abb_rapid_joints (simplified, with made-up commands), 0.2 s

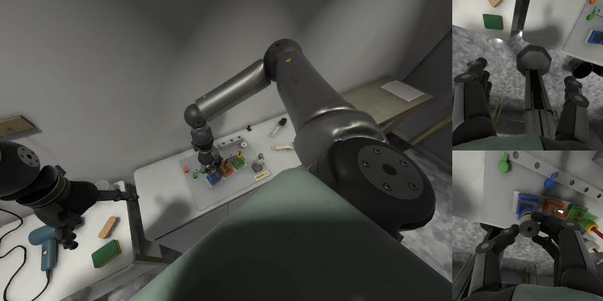R joints 95 39 -123 110 -65 -6 -125, 452 -236 156, -3 -7 -100, 23 -97 6, 30, tips 0 -22 145, 23 14 145, 0 26 147, -23 14 144. L joints 122 33 -107 131 -73 21 -83, 391 124 381, 0 0 -100, 0 -100 0, 126, tips 0 76 145, 23 -74 147, 0 -74 147, -23 -74 147. Torso joints 882. Base. Head -39 53. Camera 113 -47 801, 46 -38 -80, -63 -78 0
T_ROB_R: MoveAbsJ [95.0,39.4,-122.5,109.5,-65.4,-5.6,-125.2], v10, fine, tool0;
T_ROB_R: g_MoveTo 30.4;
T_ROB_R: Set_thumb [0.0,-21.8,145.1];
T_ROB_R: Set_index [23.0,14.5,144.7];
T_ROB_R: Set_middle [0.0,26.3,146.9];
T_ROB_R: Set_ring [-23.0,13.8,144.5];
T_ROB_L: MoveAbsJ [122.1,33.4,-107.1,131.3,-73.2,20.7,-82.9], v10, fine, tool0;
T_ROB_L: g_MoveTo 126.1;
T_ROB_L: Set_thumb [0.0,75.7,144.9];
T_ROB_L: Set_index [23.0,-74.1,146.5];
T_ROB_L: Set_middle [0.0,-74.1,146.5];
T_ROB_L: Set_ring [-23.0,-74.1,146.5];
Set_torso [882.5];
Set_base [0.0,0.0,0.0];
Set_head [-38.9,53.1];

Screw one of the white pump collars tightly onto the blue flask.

T_ROB_R: MoveAbsJ [94.5,39.4,-122.7,109.1,-65.0,-6.1,-125.6], v30, fine, tool0;
T_ROB_R: g_MoveTo 15.1;
T_ROB_R: Set_thumb [0.0,-11.7,142.0];
T_ROB_R: Set_index [23.0,14.8,144.6];
T_ROB_R: Set_middle [0.0,8.3,140.9];
T_ROB_R: Set_ring [-23.0,14.3,144.5];
Set_base [-0.1,-0.2,0.0];
